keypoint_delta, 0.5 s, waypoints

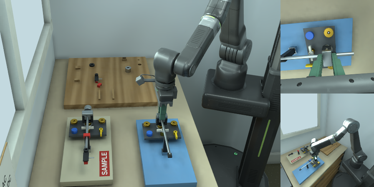R 109 772 1034, 0 100 0, -10 0 100, 21. Base. Camera 888, 2 55 83, 100 -4 0

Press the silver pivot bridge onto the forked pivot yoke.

R499501500502500489500500511 B500500500
